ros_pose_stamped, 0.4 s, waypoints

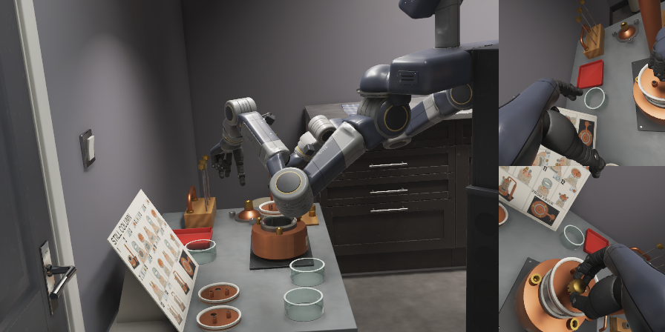R 493 159 195, 5 3 -100, 81 58 6, 17, tips 16 31 124, 24 64 125, 7 63 125, -10 43 56, -22 42 51. L 513 341 294, 0 0 -100, -97 26 0, 96, tips 15 12 123, 24 -105 125, 6 -106 126, -10 -40 66, -21 -39 59. Base. Camera -786 1442 753, 72 -65 -24, -68 -73 -8
right_pose: {position: {x: 0.4927, y: 0.1589, z: 0.1949}, orientation: {x: 0.458, y: 0.889, z: 0.025, w: 0.013}}
right_gripper: {position: 0.0170}
right_thumb: {thumb_x: 0.0157, thumb_y: 0.0313, thumb_z: 0.1238}
right_index: {index_x: 0.0241, index_y: 0.0639, index_z: 0.1249}
right_middle: {middle_x: 0.0066, middle_y: 0.0627, middle_z: 0.1245}
right_ring: {ring_x: -0.0101, ring_y: 0.0426, ring_z: 0.0556}
right_little: {little_x: -0.0220, little_y: 0.0422, little_z: 0.0508}
left_pose: {position: {x: 0.5134, y: 0.3407, z: 0.2943}, orientation: {x: 0.609, y: -0.793, z: 0.000, w: 0.000}}
left_gripper: {position: 0.0960}
left_thumb: {thumb_x: 0.0148, thumb_y: 0.0120, thumb_z: 0.1231}
left_index: {index_x: 0.0240, index_y: -0.1050, index_z: 0.1246}
left_middle: {middle_x: 0.0065, middle_y: -0.1059, middle_z: 0.1256}
left_ring: {ring_x: -0.0098, ring_y: -0.0402, ring_z: 0.0662}
left_little: {little_x: -0.0214, little_y: -0.0387, little_z: 0.0594}
base: {forward: 0.0000, left: 0.0000, turn_left: 0.000}

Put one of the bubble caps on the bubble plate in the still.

right_pose: {position: {x: 0.4943, y: 0.1567, z: 0.1754}, orientation: {x: 0.457, y: 0.889, z: 0.025, w: 0.013}}
right_gripper: {position: 0.0020}
right_thumb: {thumb_x: 0.0169, thumb_y: 0.0415, thumb_z: 0.1207}
right_index: {index_x: 0.0231, index_y: 0.0577, index_z: 0.1231}
right_middle: {middle_x: 0.0064, middle_y: 0.0586, middle_z: 0.1230}
right_ring: {ring_x: -0.0100, ring_y: 0.0427, ring_z: 0.0556}
right_little: {little_x: -0.0217, little_y: 0.0422, little_z: 0.0507}
left_pose: {position: {x: 0.5134, y: 0.3409, z: 0.2942}, orientation: {x: 0.609, y: -0.793, z: 0.000, w: 0.001}}
left_gripper: {position: 0.0956}
left_thumb: {thumb_x: 0.0148, thumb_y: 0.0118, thumb_z: 0.1234}
left_index: {index_x: 0.0240, index_y: -0.1062, index_z: 0.1244}
left_middle: {middle_x: 0.0064, middle_y: -0.1060, middle_z: 0.1256}
left_ring: {ring_x: -0.0098, ring_y: -0.0403, ring_z: 0.0655}
left_little: {little_x: -0.0212, little_y: -0.0388, little_z: 0.0595}
